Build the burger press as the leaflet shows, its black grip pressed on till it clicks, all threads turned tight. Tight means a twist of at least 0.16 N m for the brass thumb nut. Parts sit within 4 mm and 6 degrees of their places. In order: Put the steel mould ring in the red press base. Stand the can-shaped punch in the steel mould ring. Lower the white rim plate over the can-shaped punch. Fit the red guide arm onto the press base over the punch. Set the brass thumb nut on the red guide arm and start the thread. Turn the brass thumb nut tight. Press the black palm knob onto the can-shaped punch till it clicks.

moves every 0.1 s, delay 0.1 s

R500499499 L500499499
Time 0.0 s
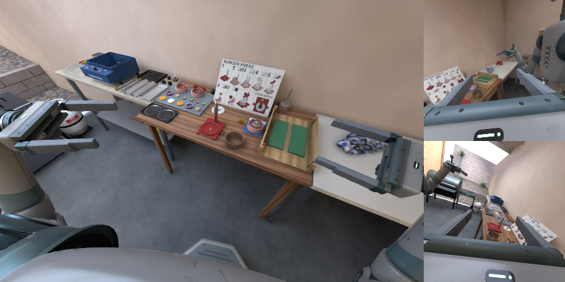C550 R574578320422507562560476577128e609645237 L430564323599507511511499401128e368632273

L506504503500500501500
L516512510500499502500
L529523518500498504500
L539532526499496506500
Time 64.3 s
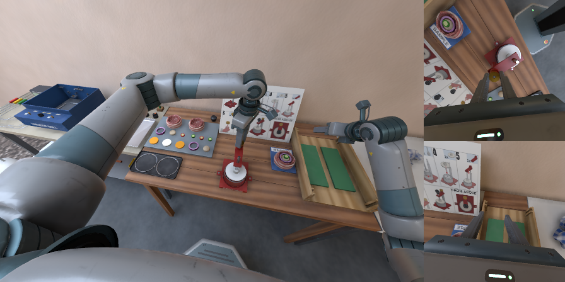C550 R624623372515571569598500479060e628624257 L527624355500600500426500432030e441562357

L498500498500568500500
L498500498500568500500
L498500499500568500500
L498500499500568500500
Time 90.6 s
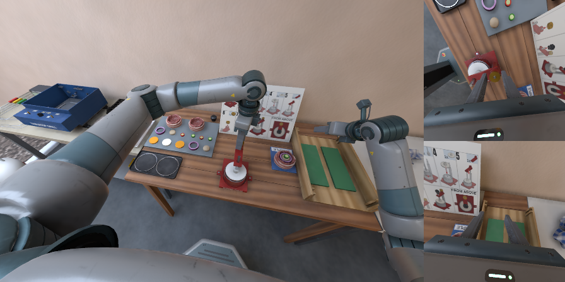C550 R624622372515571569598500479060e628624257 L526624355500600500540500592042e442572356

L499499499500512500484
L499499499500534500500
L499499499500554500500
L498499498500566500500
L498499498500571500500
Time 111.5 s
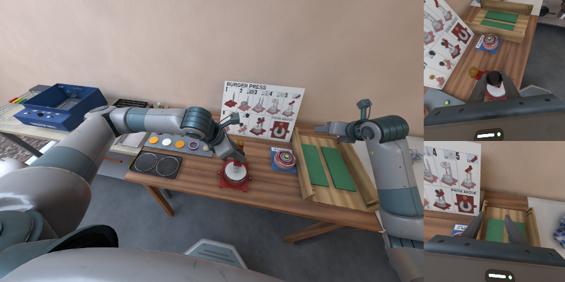C550 R625622372515571569598500479060e628624257 L525621338559579516527500404040e406586347

hold
L498498499
L498499499
L498500499
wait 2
L498500499500500501526
hold
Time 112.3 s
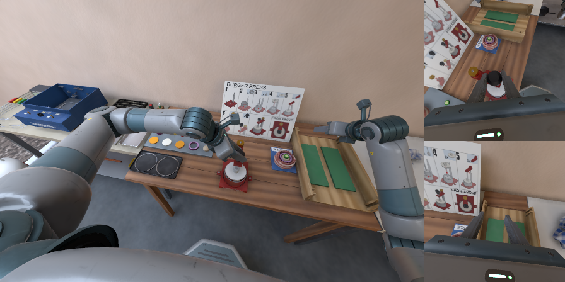C550 R625622372515571569598500479060e628624258 L525622338559579516527500404042e406586348

hold
hold
hold
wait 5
L494490498
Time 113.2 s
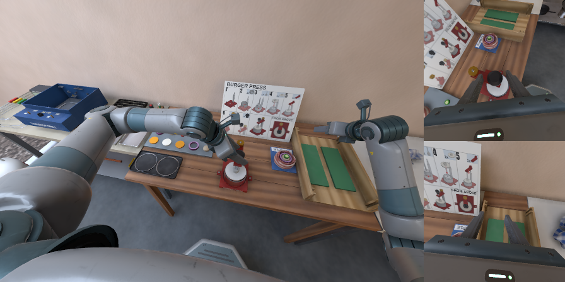C550 R625622372515571569598500479060e628624258 L525622338558580516527500404066e406586348

L488480498
L476468502e476474500
L466462507500499499500e465468495
L456459515501498499500e453466489
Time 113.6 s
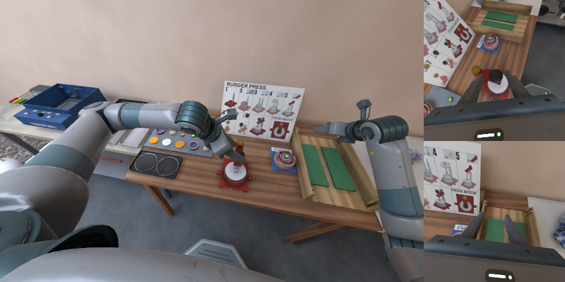C550 R625622372515571569598500479060e628624258 L519614339558580516527500404066e400579348

L451461520e447467483
L448465525500497500500e444470478
L449469527e447473475
L455474525500498500500
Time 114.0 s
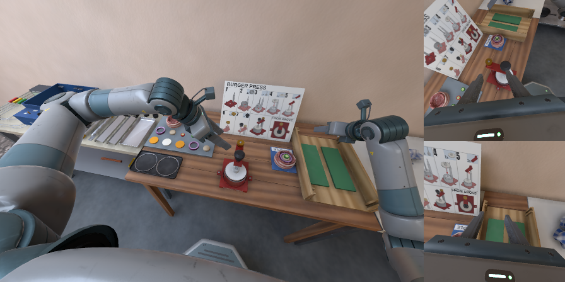C550 R625622372515571569598500479060e628624258 L504602346558579518530500405066e383569342

L464480520
L478487512500499500500
L489493506
hold
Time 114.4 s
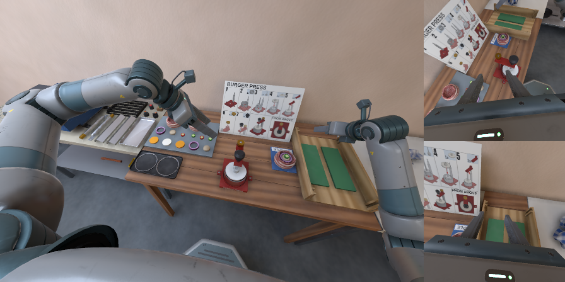C550 R625622372515571569598500479060e628624258 L495597352558579519531500405066e375566337

hold
hold
hold
hold
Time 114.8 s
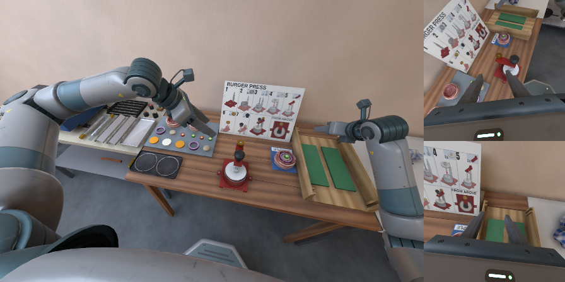C550 R625622372515571569598500479060e628624258 L495597352558580519531500405066e374565336

hold
hold
hold
hold
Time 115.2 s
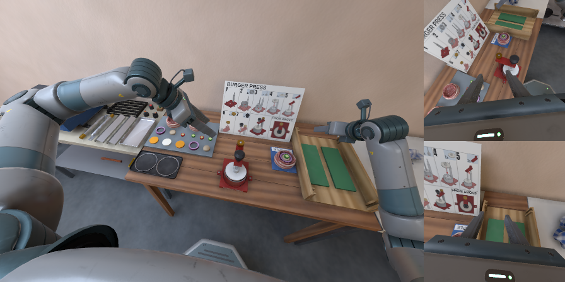C550 R625622372515571569598500479060e628624258 L495597352558580519531500405066e374565336

hold
hold
hold
hold
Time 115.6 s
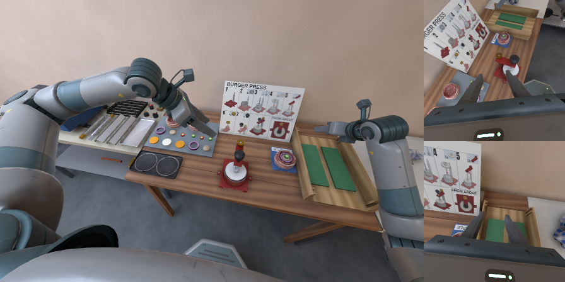C550 R625622372515571569598500479060e628624258 L495597352558580519531500405066e374565336

done
